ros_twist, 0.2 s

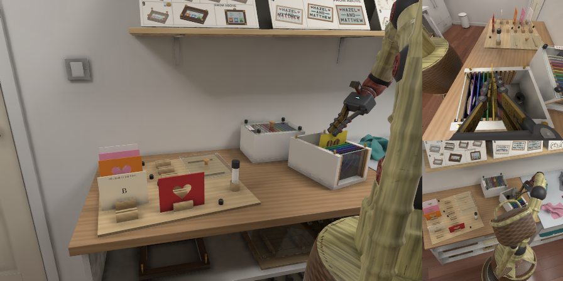R 446 -306 181, 4 75 -66, 100 -4 1, 2. Base. Camera -204 584 487, 83 -46 -32, -48 -87 0

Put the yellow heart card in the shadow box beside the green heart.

twist: {linear: {x: 0.001, y: -0.002, z: -0.114}, angular: {x: 0.00, y: 0.00, z: 0.00}}
gripper: {position: 0.000}
cmd_vel: {linear: {x: 0.000, y: 0.000}, angular: {z: 0.00}}
